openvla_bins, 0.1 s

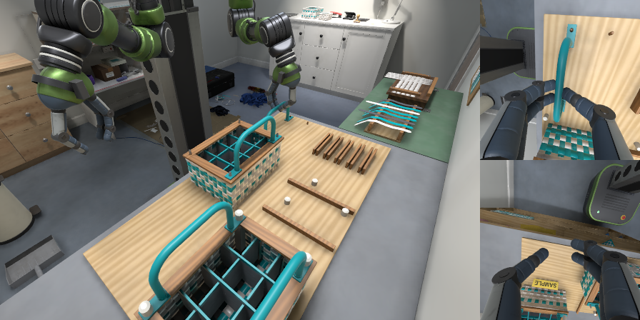R -313 -42 494, 3 77 64, 38 -60 71, 34, tips 0 -26 146, 12 25 147, -12 25 147. L 135 -186 806, -10 70 71, 77 51 -39, 5, tips 0 10 144, 12 -13 146, -12 -13 146. Base. Camera 1273, -3 -77 -64

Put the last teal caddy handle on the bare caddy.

128 128 128 128 128 128 69 128 128 128 128 128 128 128 128 128 127 120 121 128 128 128 0 128 128 128 128 128 128 128 128 128 128 128 128
